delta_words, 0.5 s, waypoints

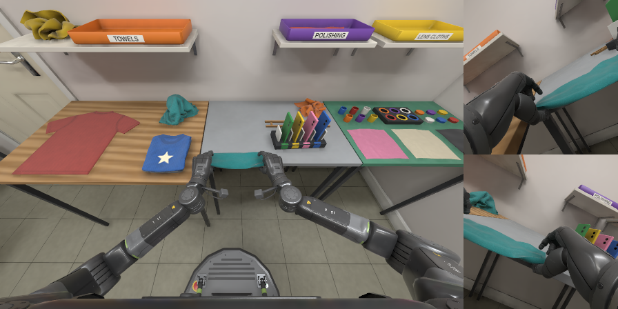R 124 552 412, -28 68 68, 0 -71 71, 21, tips 15 22 125, 15 72 126, 6 44 74, -10 40 66, -21 39 59. L -88 551 413, 14 70 70, 0 71 -70, 23, tips 15 -20 124, 15 -73 125, 7 -44 74, -10 -40 66, -21 -39 59. Base. Head 0 47. Camera 564, 0 78 63, 100 0 0

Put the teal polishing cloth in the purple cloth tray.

R up 2 near 6 tipnear 1 close 13t500509500i500489500m500500499r500501500l500500500 L up 2 near 6 close 9t500493500i500507500m500501499r500500500l500500500 B500500500
